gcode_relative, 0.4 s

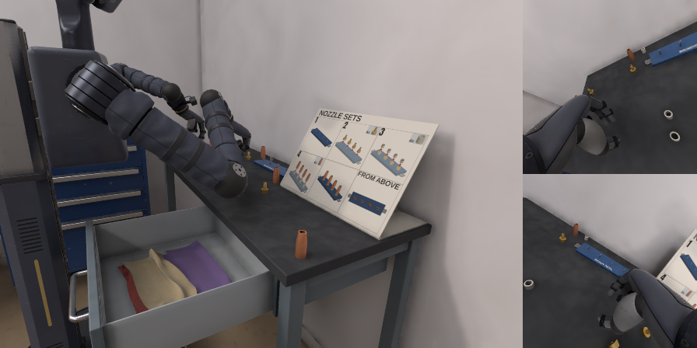R 497 -10 898, 4 17 -99, 100 -2 3, 23, tips 15 19 124, 16 70 125, 6 43 74, -10 40 66, -21 39 59. L 451 269 902, 0 0 -100, -93 -38 0, 24, tips 15 -27 124, 23 -66 125, 6 -66 125, -10 -40 66, -21 -39 60. Base. Camera 4 -938 1147, 52 80 -30, 84 -54 3

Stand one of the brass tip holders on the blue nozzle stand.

T1 G91 G1 X-8.1 Y-13.0 Z-3.1 A3.2 B-0.1 C-8.1 S21.3
T1 M100 (thumb) -0.2 2.2 0.0
T1 M100 (index) 0.0 2.6 0.5
T2 G91 G1 X0.0 Y0.0 Z0.0 A0.0 B0.0 C0.0 S24.1
